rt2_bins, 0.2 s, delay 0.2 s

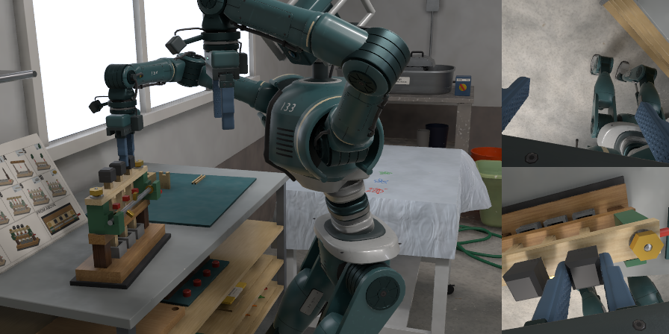R 495 -124 246, 0 0 -100, -36 -93 0, 30. L 299 297 419, 0 0 -100, 0 -100 0, 110. Base. Camera 432 1363 613, -16 -95 -26, -98 17 -2

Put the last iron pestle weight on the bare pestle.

0 128 128 128 129 128 127 159 128 128 128 128 128 128 0 128 128 128
